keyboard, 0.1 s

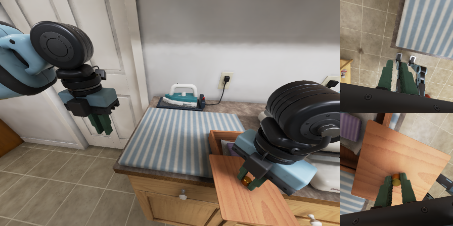R 193 299 135, 0 100 0, 50 0 -87, 17. L -190 227 241, 0 100 -1, 99 0 -15, 15. Base. Head 8 35. Camera 1270, 0 58 82, 100 0 0

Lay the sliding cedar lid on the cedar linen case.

R> d11 f3 s12 x17
